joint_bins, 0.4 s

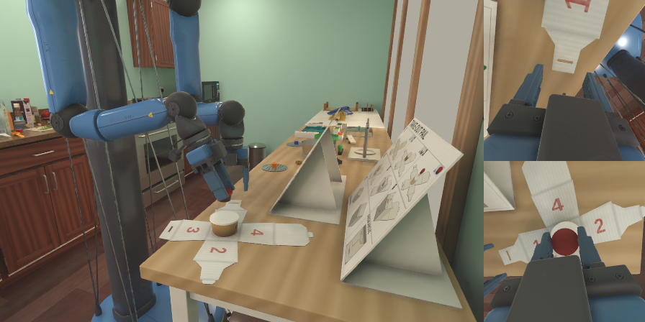R joints -19 -8 111 0 -76 0, 464 -84 113, 43 15 -89, 32 -95 0, 42. L joints -25 -5 103 0 -97 -37, 374 76 56, 1 0 -100, -88 -47 -1, 66. Torso joints 837. Base. Camera 870 -608 376, -54 80 -27, 83 56 -2

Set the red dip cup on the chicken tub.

128 126 114 128 143 129 85 128 128 127 128 128 128 179 128 128 128 128
